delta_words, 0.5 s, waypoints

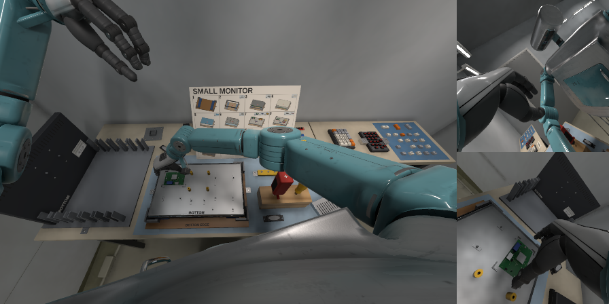R -233 577 305, 3 100 3, -100 3 -3, 69, tips 15 -11 123, 15 103 125, 6 43 75. L -155 130 263, 57 76 -32, -66 65 37, 34, tips 15 -22 124, 21 -72 125, 4 -71 125. Base. Head -16 54. Camera 658, 0 81 58, 100 0 0

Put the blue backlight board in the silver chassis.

R right 89 up 28 away 4 tipleft 1 close 26t500515501i500476501m500500500 L right 0 tipaway 0 open 1t500500500i500500499m500500500 B500499500
